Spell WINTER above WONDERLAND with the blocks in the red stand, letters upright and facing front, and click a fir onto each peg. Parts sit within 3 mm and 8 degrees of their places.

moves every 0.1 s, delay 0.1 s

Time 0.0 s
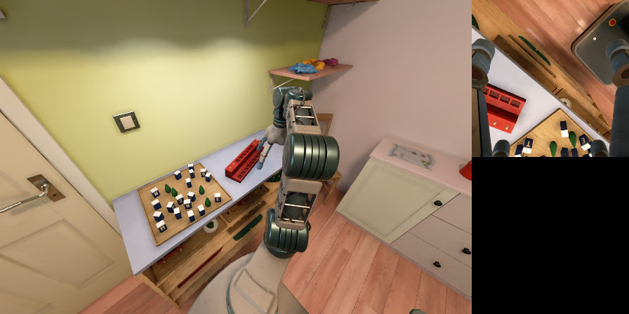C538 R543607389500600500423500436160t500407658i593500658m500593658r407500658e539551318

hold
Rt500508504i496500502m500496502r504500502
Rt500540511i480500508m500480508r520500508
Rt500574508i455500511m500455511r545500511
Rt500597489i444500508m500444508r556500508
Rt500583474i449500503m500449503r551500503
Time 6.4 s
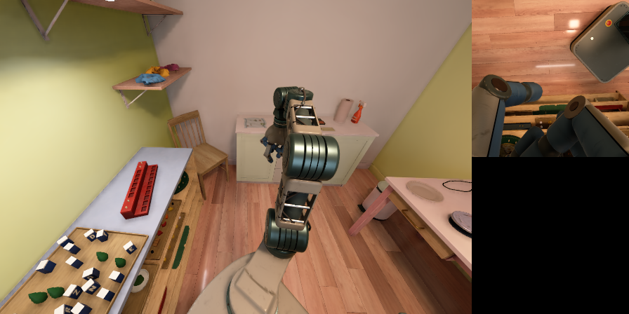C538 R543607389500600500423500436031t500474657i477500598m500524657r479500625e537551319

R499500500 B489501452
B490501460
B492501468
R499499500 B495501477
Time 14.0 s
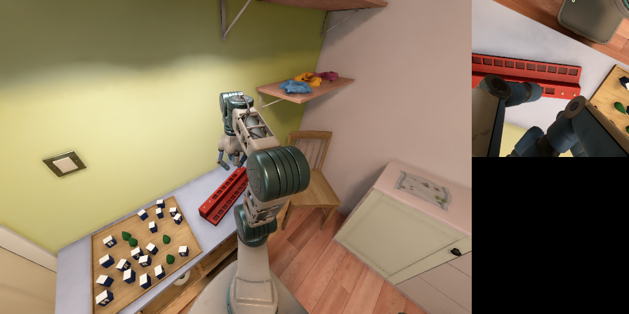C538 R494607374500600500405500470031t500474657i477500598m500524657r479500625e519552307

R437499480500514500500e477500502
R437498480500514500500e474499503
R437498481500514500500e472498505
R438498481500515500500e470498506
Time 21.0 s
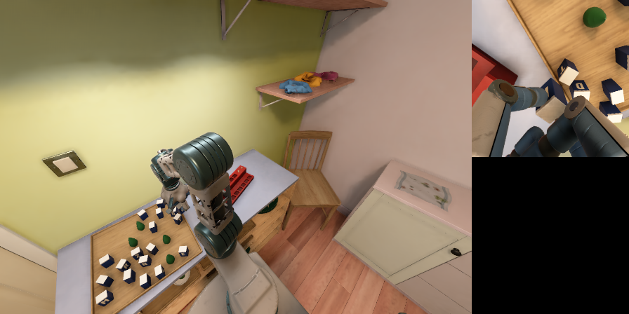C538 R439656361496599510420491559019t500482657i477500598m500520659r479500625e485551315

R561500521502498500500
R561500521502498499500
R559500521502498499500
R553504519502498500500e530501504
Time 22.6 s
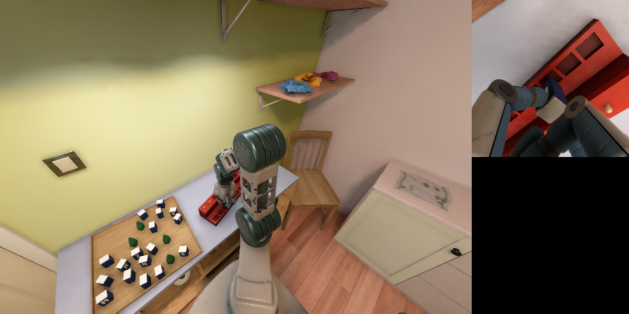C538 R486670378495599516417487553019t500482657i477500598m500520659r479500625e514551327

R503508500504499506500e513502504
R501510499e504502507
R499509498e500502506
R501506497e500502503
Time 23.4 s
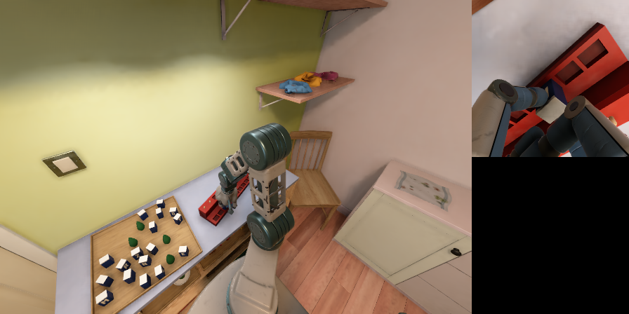C538 R486676377488597520417479552019t500482657i477500598m500520659r479500625e518553330

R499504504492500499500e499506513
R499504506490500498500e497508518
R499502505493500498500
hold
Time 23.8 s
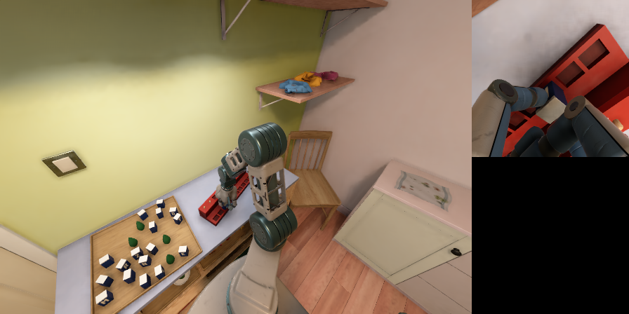C538 R486678378491599509417487554019t500482656i477500598m500520659r479500625e516555336

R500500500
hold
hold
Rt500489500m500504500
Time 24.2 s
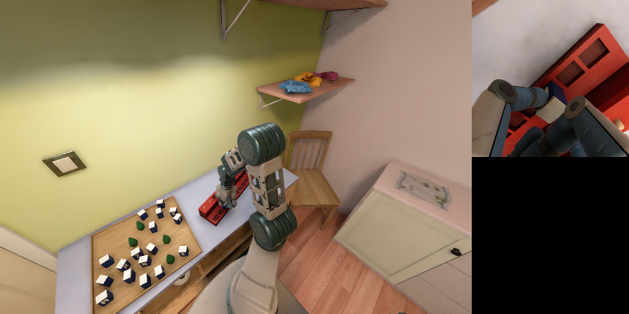C538 R486678378491599509417487554019t500482656i477500598m500520659r479500625e516555337

Rt500489499m500506500
Rt500490498m500507500
Rt500496500m500503500
Rt500501502m500500499
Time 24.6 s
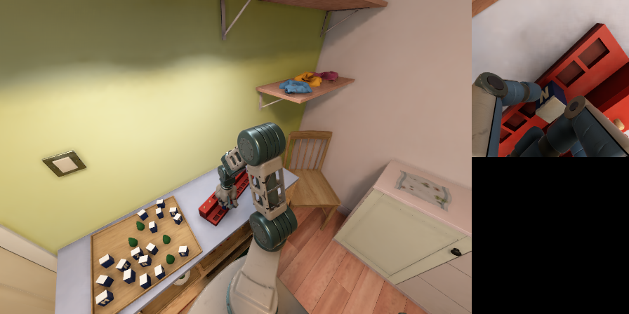C538 R486678378491599509417487554035t500472655i477500598m500526659r479500625e516555337

Rm500498499
hold
Rm500499499
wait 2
R500496500
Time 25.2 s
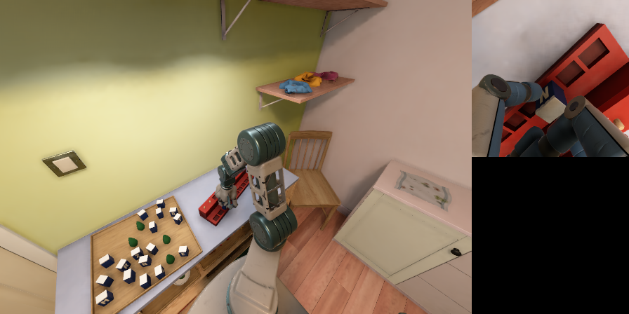C538 R486678378491599509417487554031t500473657i477500598m500524658r479500625e516555337

R499491500
R496481499499502500500
R489473499499504500500
R471475497498510500500
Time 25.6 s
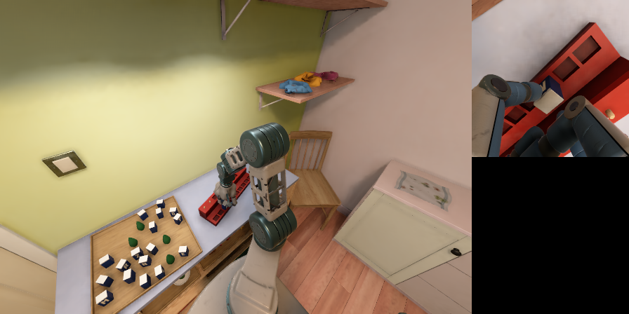C538 R485672378491599508418488556031t500473657i477500598m500524658r479500625e518554334

R453482494497517499500
R440491493496521499500
R434497492496523499500
R433500492496524499500
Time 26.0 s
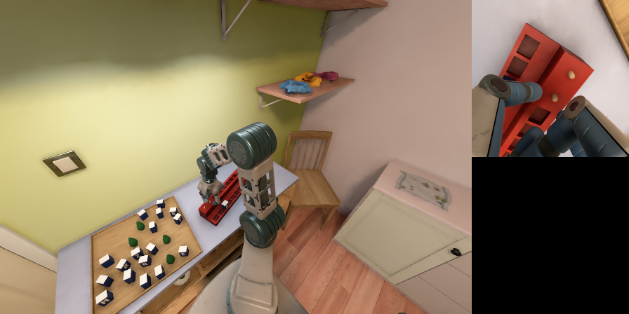C538 R464665376494600506434491575031t500473657i477500598m500524658r479500625e510553332

R433501491496525498500
R433500491496524498500
R435500492497523498500
R443501493498521499500
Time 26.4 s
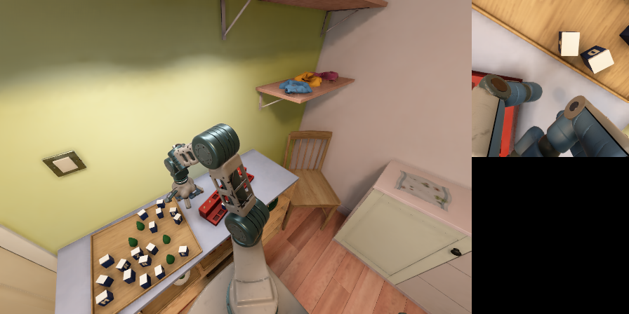C538 R433665371499600501468499595031t500473657i477500598m500524658r479500625e482558337

R454502494499517499500e466513504
R471505497499511500500
R485509499500506500500
R495508499
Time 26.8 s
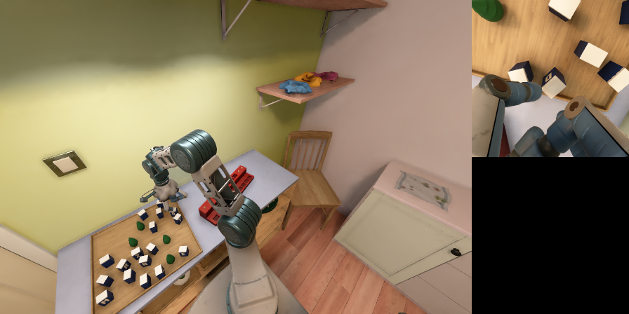C538 R419668370501600500486500599031t500473657i477500598m500524658r479500625e470563339

R499503499
R501500500500500501500
hold
hold
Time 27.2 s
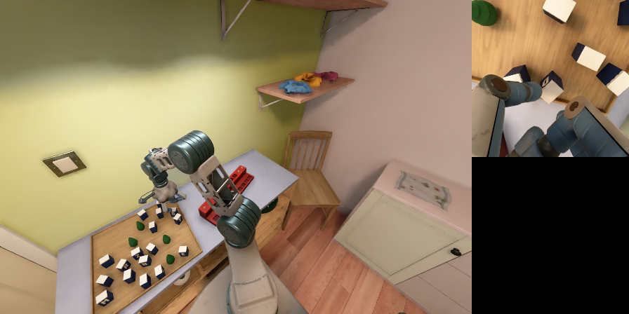C538 R418669369500600500487500599031t500473657i477500598m500524658r479500625e470563339

R500504500
R500509500
R500519501
R500525501
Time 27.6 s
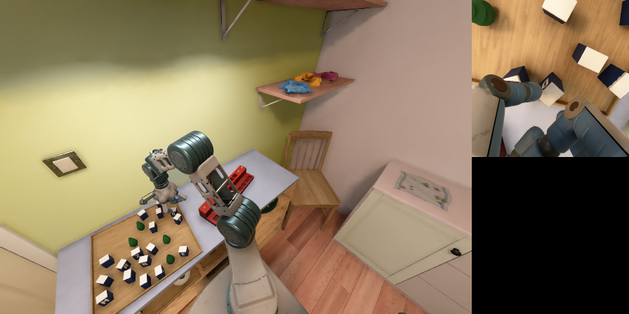C538 R418671369500600500486500599031t500473657i477500598m500524658r479500625e469564339

R501522500
R501514499
R500506500
hold
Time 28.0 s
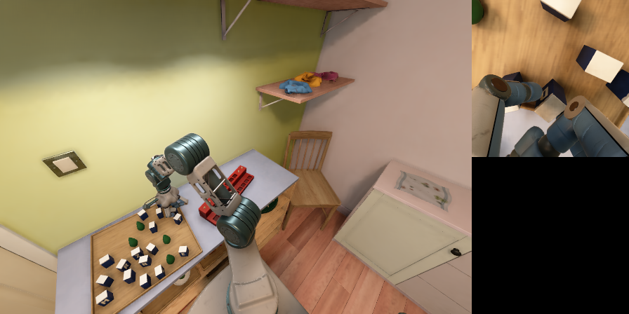C538 R418679369500600500486500599031t500473657i477500598m500524658r479500625e466567342

hold
hold
Rt500509500m500494500
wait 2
Rm500497499
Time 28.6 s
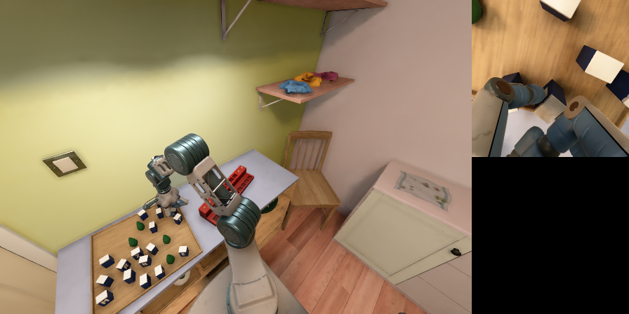C538 R418680370500600500486500599021t500480658i477500598m500520658r479500625e465567342

Rt500504499m500495498
Rt500506499m500492497
Rt500507498m500491496
Rt500508497m500489495
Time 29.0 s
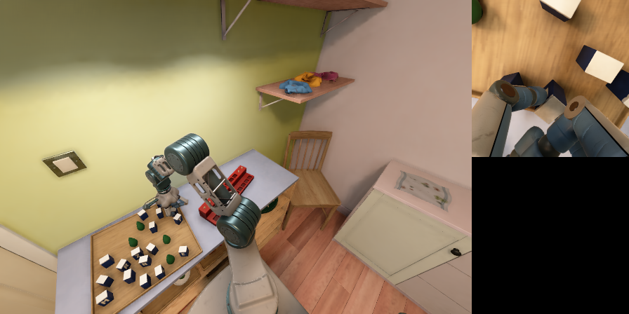C538 R418679370500600500486500599019t500482658i477500598m500520658r479500625e465567342

Rt500507496m500487494
Rt500507495m500486494
hold
hold
R500497500
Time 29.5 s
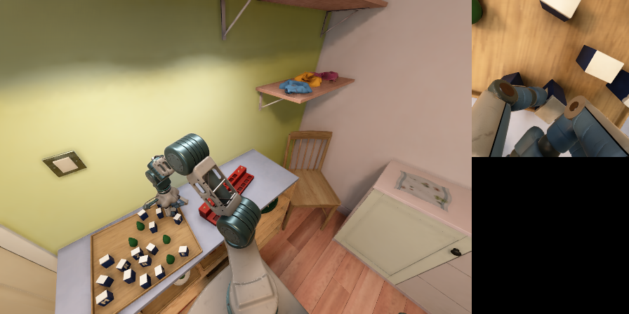C538 R418680370500600500486500599019t500482657i477500598m500519658r479500625e465567342

R500492500500499500500
R502481500
R507472501500498500500
R521466504501493500500
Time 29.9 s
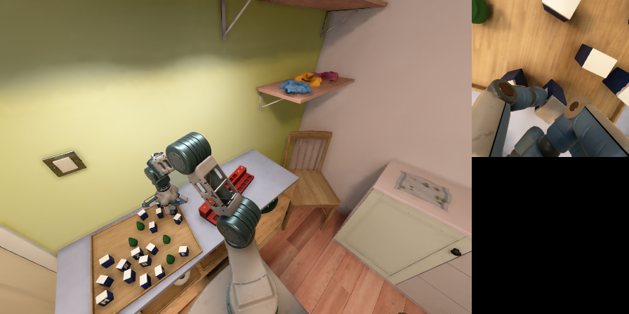C538 R420672370500600500485500599019t500482657i477500598m500519658r479500625e469564340

R537463508502488500500
R550463511503484500500
R557468512503481499500
R560478513503480499500
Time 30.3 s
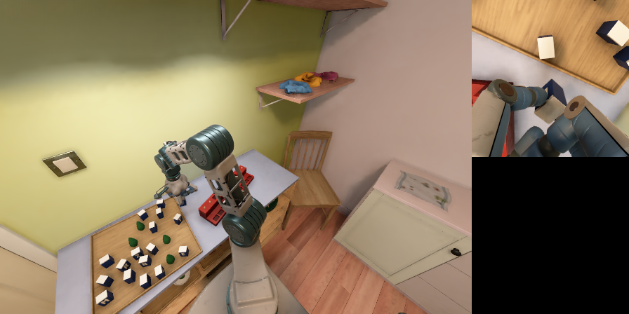C538 R435659373499600504467496594019t500482657i477500598m500519658r479500625e483557336

R561488513503479498500
R561495513503479498500
R560498514503480498500
R560500514504480498500
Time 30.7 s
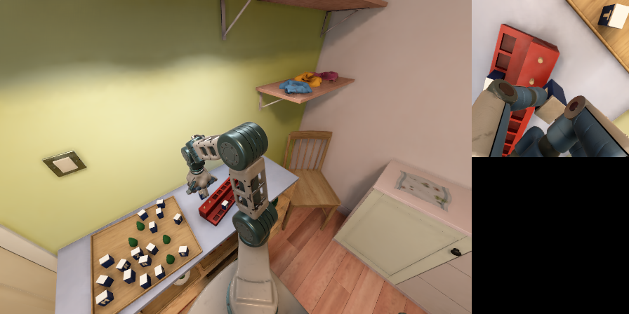C538 R464654380498600509437492578019t500482657i477500598m500519658r479500625e508552330

R558500513504480497500
R552501511503483497500
R543504510502486498500
R530515507502490498500
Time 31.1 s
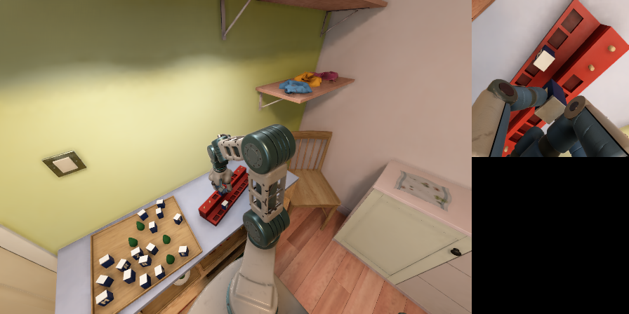C538 R487655385498599513420491559019t500482657i477500598m500519658r479500625e521551326

R517523504501494499500
R506523501
R501516500
R500508499
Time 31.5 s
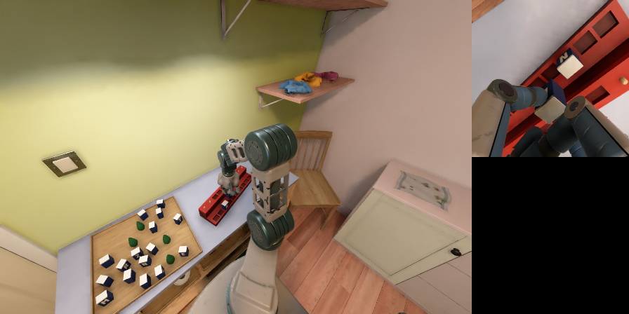C538 R491663386498599513416491554019t500482657i477500598m500519658r479500625e520552330

Re503502501
hold
hold
hold
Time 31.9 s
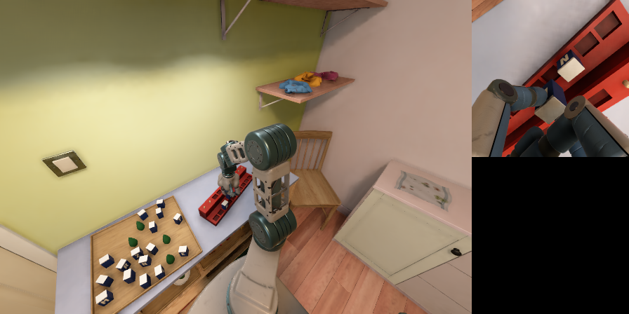C538 R491664386499599514417491554019t500482657i477500598m500519658r479500625e520553330

hold
R500506500501500502500
R500513501502500503500
R500517501502500503500
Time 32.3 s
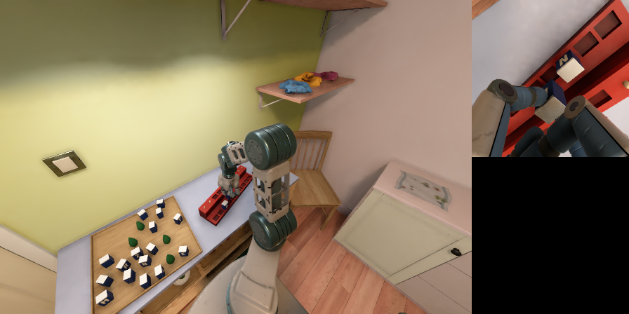C538 R491666386497599514417490554019t500482657i477500598m500519658r479500625e521553330

R500517500502499502500
R500515500
R500512500
R500509498
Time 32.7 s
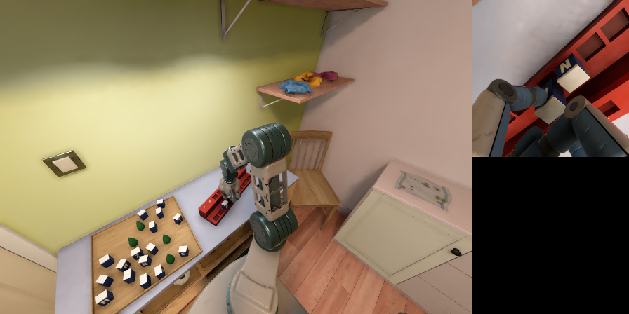C538 R491673386495598516416487553019t500482657i477500598m500519658r479500625e518554335

R500506497
R501505496
R500505496
R500505498498501500500
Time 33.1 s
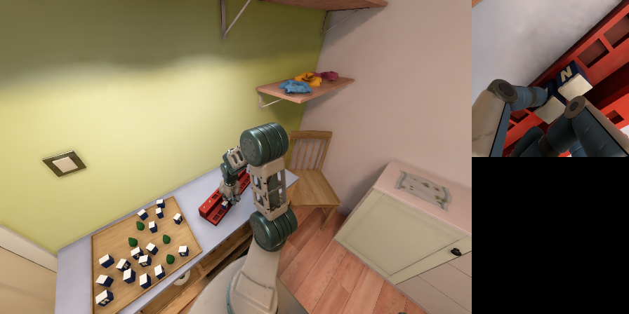C538 R491676385495598517416486553019t500482657i477500598m500519658r479500625e517555336

R500504500496501500500
R500504504494500501500
R501504506493500501500
R501502505494500501500
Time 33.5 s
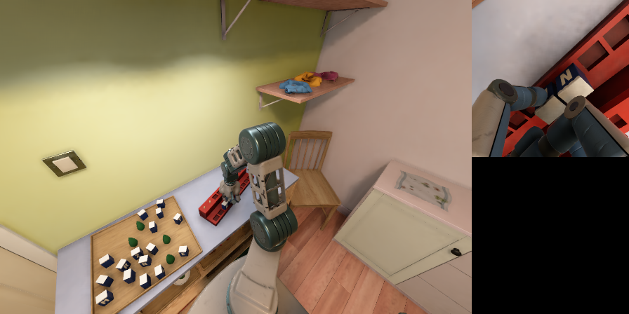C538 R491677386494599509417490555019t500482657i477500598m500519658r479500625e517556340

hold
hold
Rt500492500m500506500
R500500500t500488499m500507499
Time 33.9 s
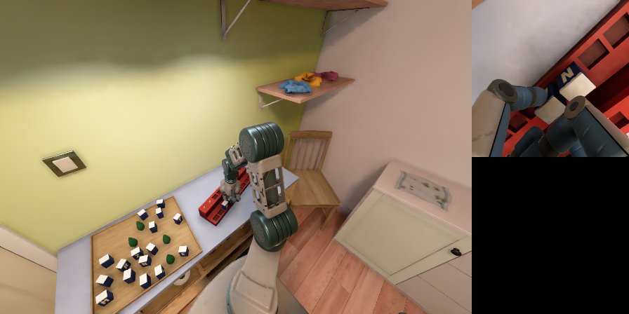C538 R491678386493600506417491555020t500480657i477500598m500520658r479500625e517557342

Rt500489498
Rt500494500
Rt500501501m500501500
Rt500503502m500499500
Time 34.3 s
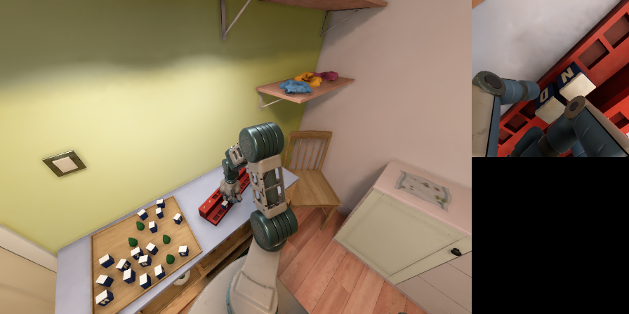C538 R491678386493600506417491555037t500470656i477500598m500526657r479500625e517557341

hold
Rt500502501
Rt500501500m500499500
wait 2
R500496500
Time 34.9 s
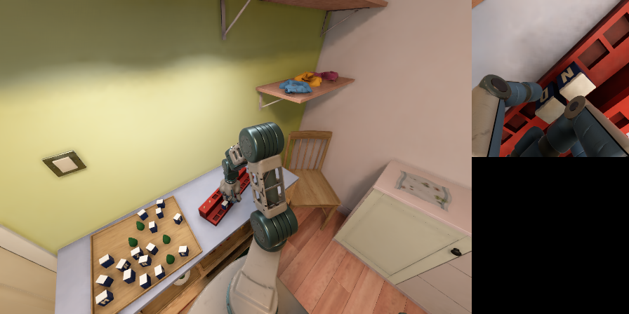C538 R491678386493600507417491555032t500474657i477500598m500524657r479500625e517557341

R499491499
R498483497500501500500
R494477492500503500500
R484481479499509500500
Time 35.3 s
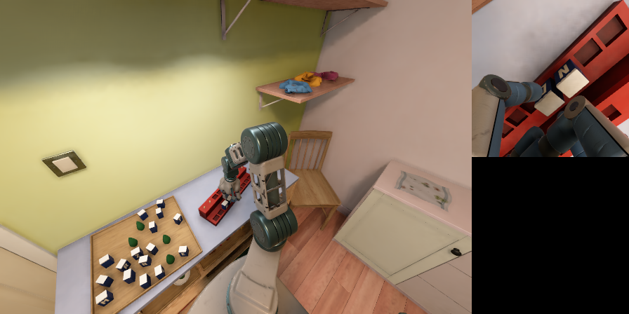C538 R491672385493600507418491556032t500474657i477500598m500524657r479500625e518555338

R473490464498514500500
R465497454497519499500e492495481
R462499449497521499500e493498485
R462500447497522500500e493500489
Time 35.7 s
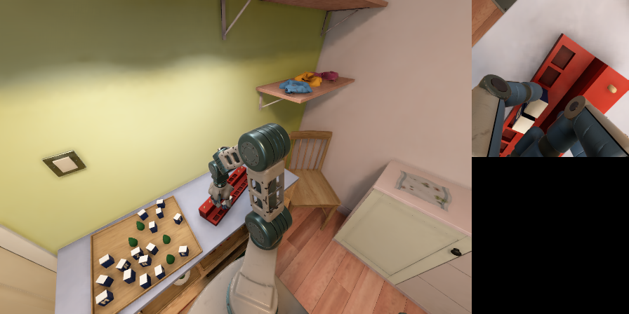C538 R477668367496600505435493576032t500474657i477500598m500524657r479500625e516552328

R461500447497522500500e489501491
R460500447497522499500e483501492
R460500447497522499500
R461500447497522499500
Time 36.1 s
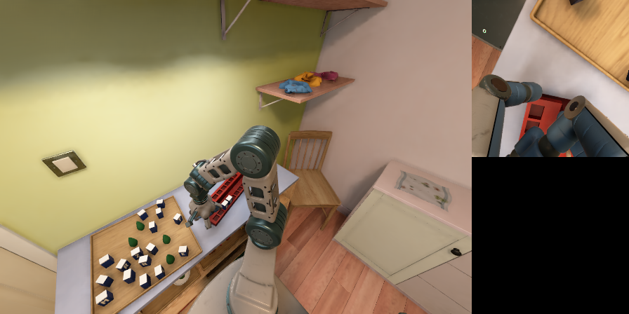C538 R460668344499600503462496593032t500474657i477500598m500524657r479500625e509552324

R462500449497521500500
R467500455498519500500
R473500464498515499500
R483500477499510500500
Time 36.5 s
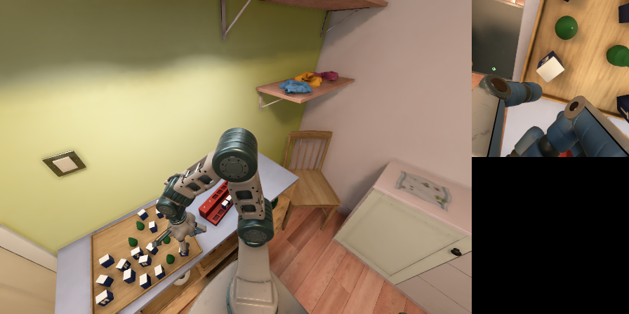C538 R446668325501600501489499599032t500474657i477500598m500524657r479500625e498553321

R491500488499505500500
hold
hold
hold
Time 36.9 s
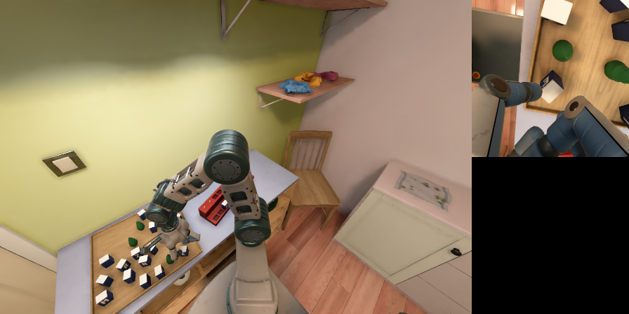C538 R444668322501600500493500600032t500474657i477500598m500524657r479500625e496553321

hold
R500504500
R500510500
R500519500
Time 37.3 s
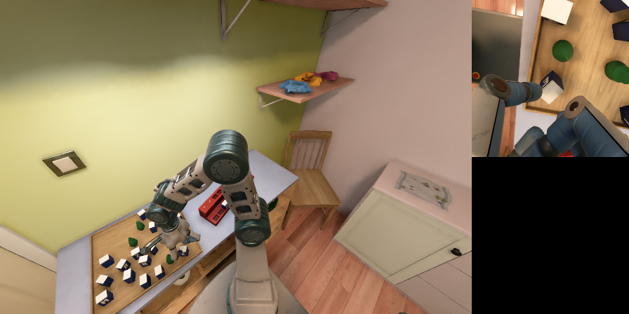C538 R444670322501600500493500600032t500474657i477500598m500524657r479500625e494553321

R500525500
R500522500500500501500
R500514500
R500506500
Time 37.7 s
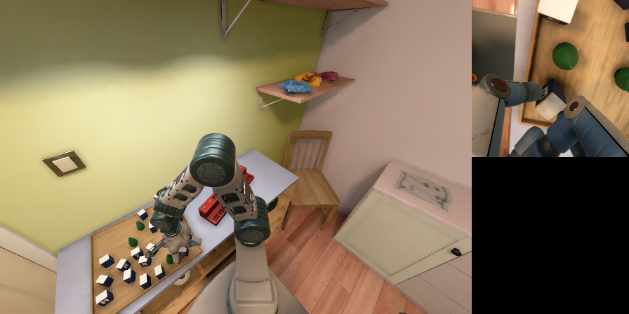C538 R444678322500600500493500600032t500474657i477500598m500524657r479500625e488555321

hold
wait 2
Rt500509500m500494500
hold
Rt500507500
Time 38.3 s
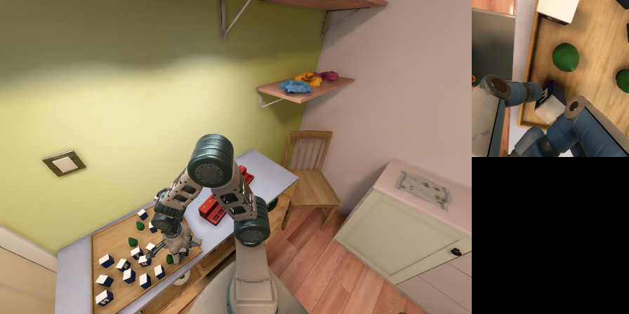C538 R444679322500600500493500600029t500475657i477500598m500523657r479500625e487556321

Rt500503500m500496500
Rt500504499m500494499
Rt500505499m500492498
Rt500506498m500490497
Rt500507497m500488496
Rt500508496m500487494
Rt500509495
hold
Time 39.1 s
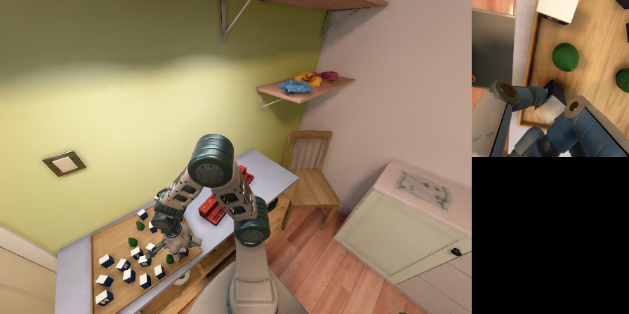C538 R444679322500600500493500600019t500481658i477500598m500519659r479500625e487556321

hold
R500497500
R501492501
R505482507500498500500
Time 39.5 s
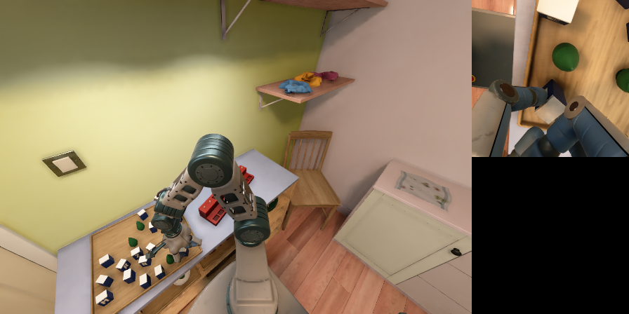C538 R444678322500600500493500600018t500482657i477500598m500520659r479500625e488555321

R511473515501495500500
R521468528502489500500
R529468540502485500500
R534474547502483499500
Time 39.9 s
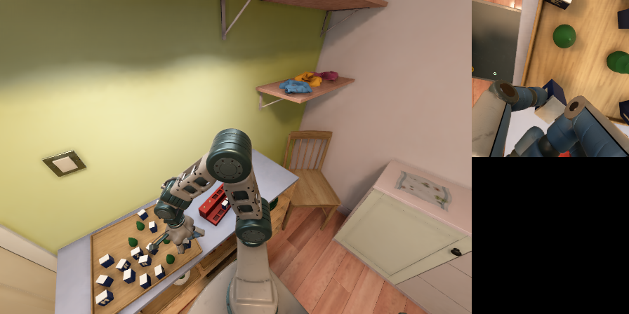C538 R450667331499600502481498598018t500482657i477500598m500520659r479500625e506552322

R537483550503482499500
R537492551504481499500
R537498551504481499500
R536500550504481498500
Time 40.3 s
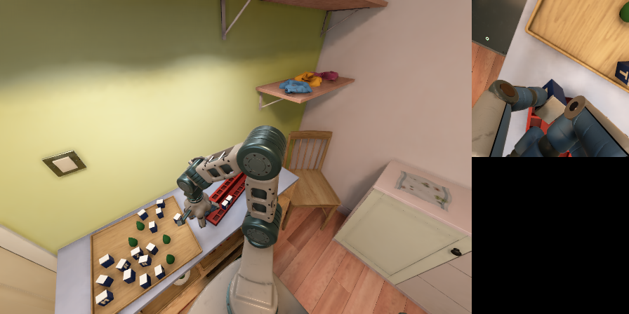C538 R465660352499600506456494590018t500482657i477500598m500520659r479500625e518551322

R536501550504481498500
R536500550504481498500
R537500550504481498500
R536500549504482498500
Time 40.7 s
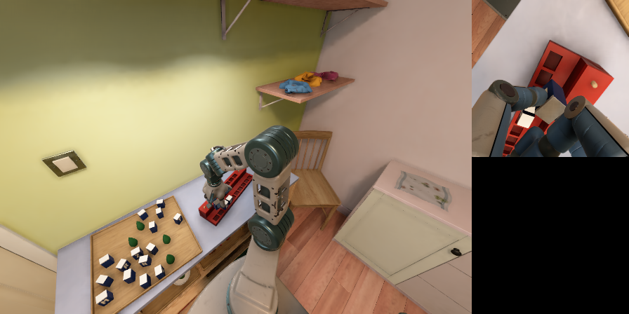C538 R481661373499600510433492574018t500482657i477500598m500520659r479500625e522552326

R533500547503483498500e509506517
R527500538503486498500
R520501527503489499500
R510501516502494499500
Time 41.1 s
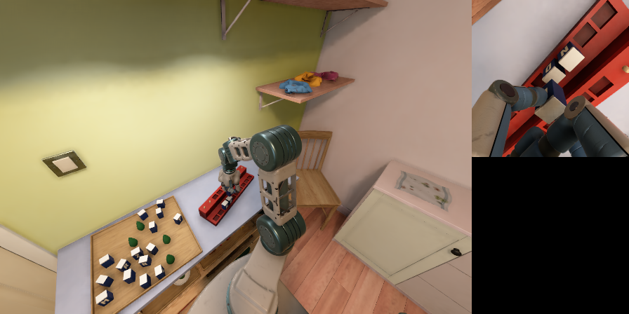C538 R493661390498599513419491558018t500482657i477500598m500520659r479500625e524554331

R504502508501497499500
R501506502
R500509500501500500500
R499507499
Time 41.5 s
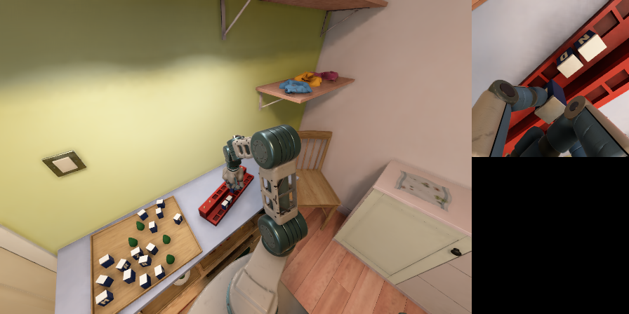C538 R496663394499599514416491553018t500482657i477500598m500520659r479500625e524555334

hold
hold
hold
R500506500501500502500
